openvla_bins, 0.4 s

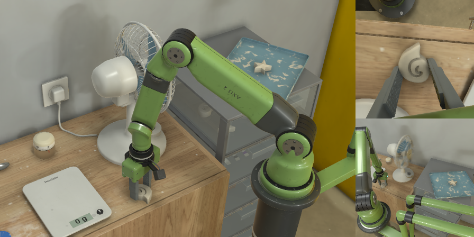R -103 204 1643, -5 78 63, -58 49 -65, 46. Camera 1205, 5 -78 -63

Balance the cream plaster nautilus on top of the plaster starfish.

129 121 122 128 128 128 81
